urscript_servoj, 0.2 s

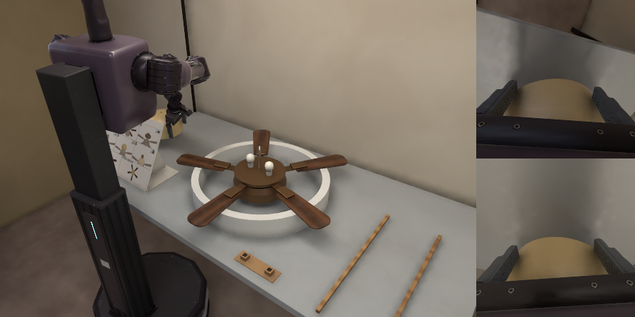R joints 75 -15 -114 50 -51 -6 64, 521 159 97, 21 18 -96, -98 -3 -22, 110. L joints 84 61 -122 85 -37 3 27, 515 353 97, 22 -18 -96, 97 3 22, 110. Torso joints 807. Base. Camera -738 -976 944, 72 45 -53, 51 -86 -4
servoj([1.3133, -0.2579, -1.9951, 0.8699, -0.8815, -0.0991, 1.1237]) # right
rq_move(0) # right
servoj([1.4676, 1.0562, -2.1259, 1.4908, -0.6370, 0.0560, 0.4672]) # left
rq_move(0) # left
set_torso([0.807])
set_base([0.000, 0.000, 0.0000])

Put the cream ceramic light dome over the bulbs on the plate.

servoj([1.3107, -0.2545, -1.9809, 0.8840, -0.8482, -0.1044, 1.1314]) # right
servoj([1.4647, 1.0520, -2.1188, 1.4989, -0.6265, 0.0842, 0.4655]) # left
set_base([-0.001, -0.006, -0.0215])
